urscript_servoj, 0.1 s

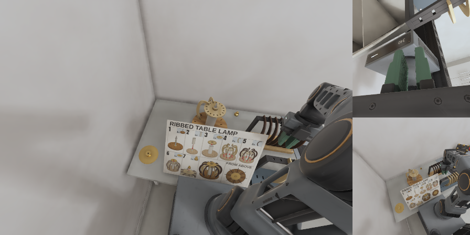R joints 34 1 116 -2 78 -9, 314 -177 291, -24 12 -96, -40 -92 -1, 14. Torso joints 476. Base. Camera 14 179 737, 61 10 -79, 17 -99 0
servoj([0.5879, 0.0192, 2.0215, -0.0362, 1.3657, -0.1631])
rq_move(216)
set_torso([0.476])
set_base([0.000, 0.000, 0.0000])

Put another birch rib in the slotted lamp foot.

servoj([0.7089, 0.0155, 2.0936, -0.1494, 1.2668, -0.4949])
